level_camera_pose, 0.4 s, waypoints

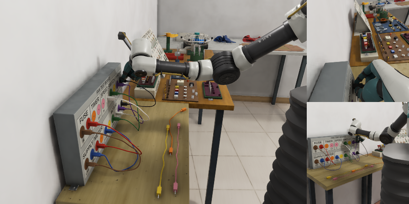R -134 356 1015, -63 76 15, 41 16 90, 0, tips 7 41 122, 15 60 126, 7 45 63, -10 43 56, -22 42 51. Base. Camera 532, 0 42 91, 100 0 0
R467589504437576515541516590000t500500500i500500500m500500500r500500500l500500500 B500500500

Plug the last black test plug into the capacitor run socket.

R468590504436575514539517590000t511524490i507467483r500500501 B500500501
